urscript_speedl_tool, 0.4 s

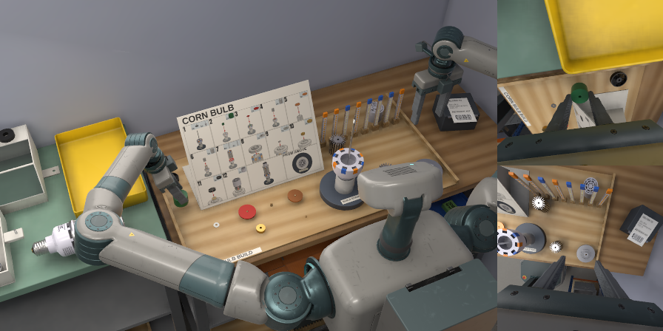R 495 1220 1240, 0 100 0, 93 0 37, 72. L -237 1387 1093, 29 95 12, -37 -1 93, 41. Base. Camera 1468, -2 76 65, 100 2 0

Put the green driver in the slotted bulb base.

speedl(in_tool([-0.001, 0.000, 0.000, 0.00, 0.00, 0.00]), a=5) # right
rq_move(111) # right
speedl(in_tool([-0.220, -0.099, -0.139, 0.06, 0.00, 0.13]), a=5) # left
rq_move(183) # left
set_base([0.000, 0.000, 0.000])
